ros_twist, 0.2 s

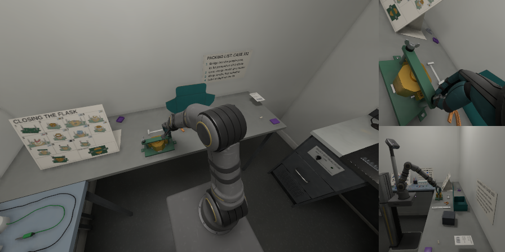R 500 106 110, -1 0 -100, 95 31 -1, 9, tips 10 28 104, 17 46 104, 3 52 106. Base. Camera 14 134 705, 63 -21 -74, -32 -95 0

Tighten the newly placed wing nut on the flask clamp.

twist: {linear: {x: 0.008, y: 0.002, z: 0.004}, angular: {x: 0.01, y: 0.00, z: -0.84}}
gripper: {position: 0.000}
thumb: {thumb_x: 0.000, thumb_y: 0.000, thumb_z: 0.000}
index: {index_x: 0.000, index_y: 0.000, index_z: 0.000}
middle: {middle_x: 0.000, middle_y: 0.000, middle_z: 0.000}
cmd_vel: {linear: {x: 0.000, y: 0.000}, angular: {z: 0.00}}
